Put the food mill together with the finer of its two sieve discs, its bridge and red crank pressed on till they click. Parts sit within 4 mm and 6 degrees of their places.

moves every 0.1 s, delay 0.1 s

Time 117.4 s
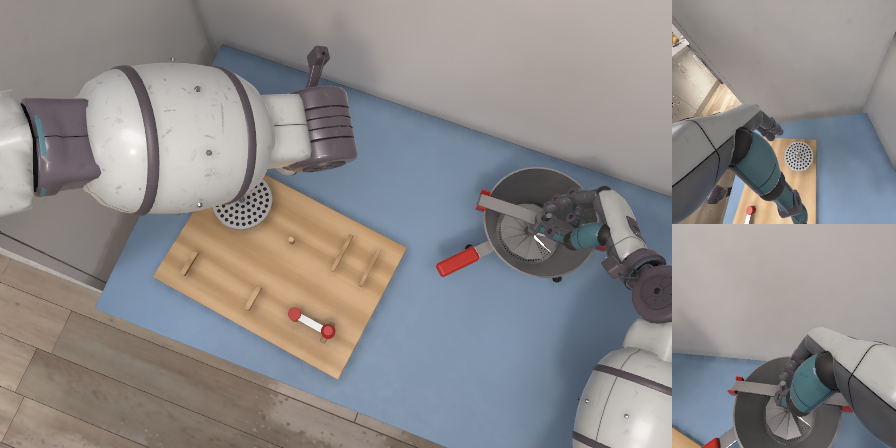C575 R590749321443579523540502592007t521538653i523578655m508554593e564717181 L475719337517597518598482502119t521514652i530370654m506370654e403610284

R500512500t500501500e499502498
R500515500i500499500e499502499
R500516500t500502499
R500518500t500507498m500500499
Rt500510498i500495499m500500497
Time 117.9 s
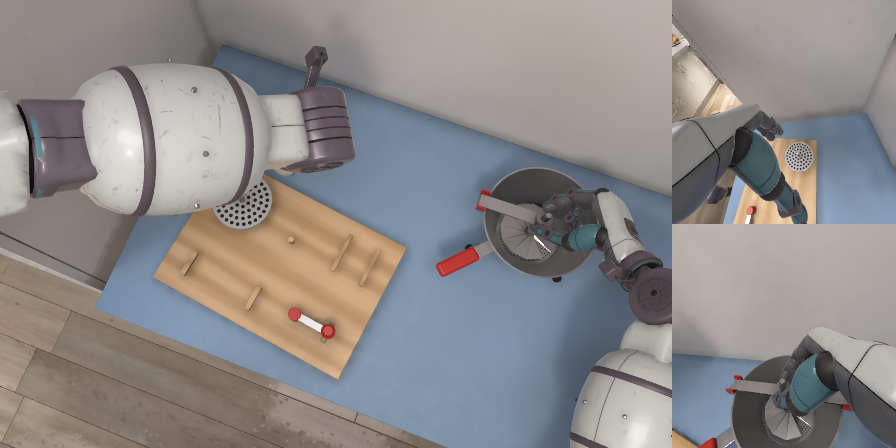C575 R590751321443579525540500592009t522537654i524578655m508554593e564717181 L474719336518597518598482502119t521514652i530370654m506370654e403610284

Ri501491498m500499496
R500497499t499511497i501490497m500500496
R499491499t499509498i501492498
R500485500t500502499i500497499m500500501
R501482500t501499500i500499500m500500503
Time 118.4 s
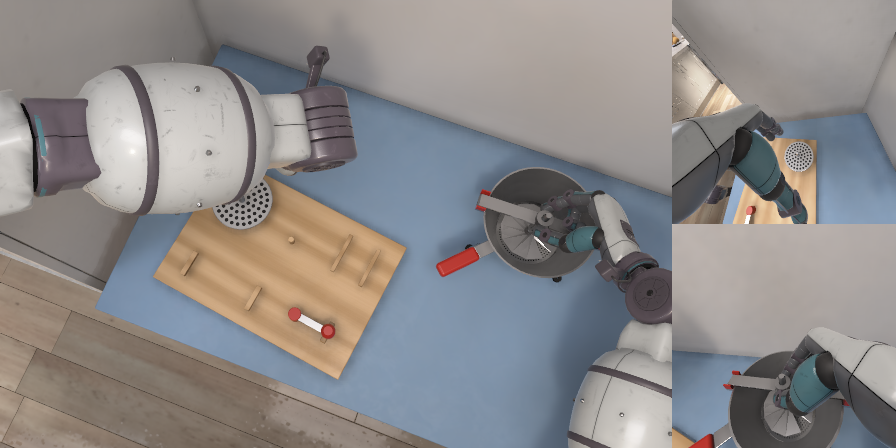C575 R590752321443579523540502592010t522538654i523581655m508554588e564717181 L475719337517597518598482502119t521514652i530370654m506370654e403610284

R500487500t501499500i501500500
Rt501499500i500501500
R500499500t501499500
Rt500495500i499504500m500500501
Rt499493500i499505500
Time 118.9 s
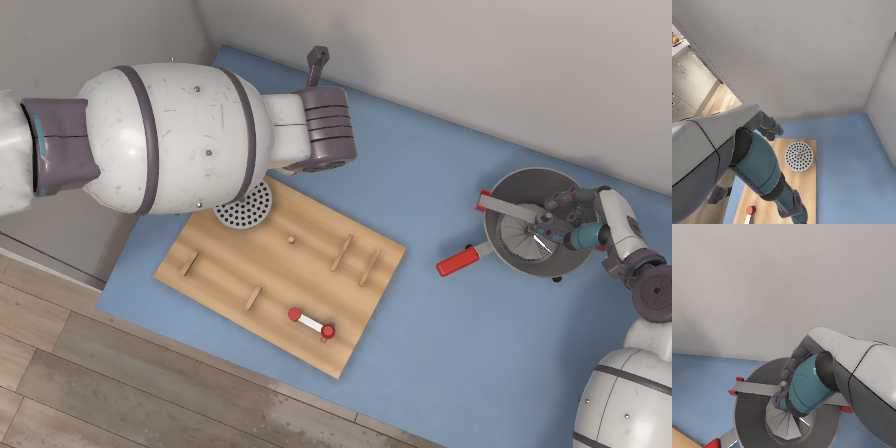C575 R590748321443579523540502592013t523535654i523583655m508554591e564716181 L474719337517597518598482502119t521514652i530370654m506370654e403610284

Rm500500501
Rm500500501
hold
Rt499505500i500496500
Rt499507500i500493500
